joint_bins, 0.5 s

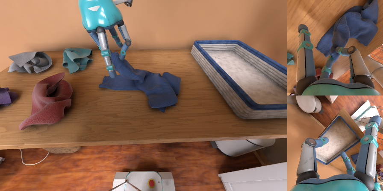R joints 51 95 -39 120 103 -93 -50, 355 -411 232, 1 0 -100, -1 100 0, 47, tips 0 -30 123, 92 0 112, 0 30 123, -96 0 109. L joints 64 34 -60 102 -106 89 -12, 423 73 93, 1 -17 -99, 4 -98 17, 0, tips 0 11 121, 83 0 119, 0 -1 124, -75 0 122. Torso joints 512. Base. Head 0 48. Camera 155 0 233, 67 0 -74, 0 -100 0

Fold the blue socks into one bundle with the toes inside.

128 128 128 128 128 128 128 94 128 128 128 128 128 128 128 128 128 128 128 128 120 135 111 122 114 129 121 0 128 128 128 128 128 128 128 128 128 128 128 128 128 128 128 128 128 128
